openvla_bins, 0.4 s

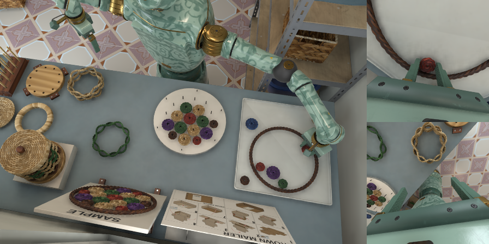R -390 -334 1090, 1 41 91, -68 -67 30, 110. L 540 120 1162, 1 40 92, -48 -80 36, 38. Base. Camera 1140, -1 -40 -92

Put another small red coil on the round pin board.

128 128 128 128 128 128 255 126 121 113 128 128 128 72 128 128 128
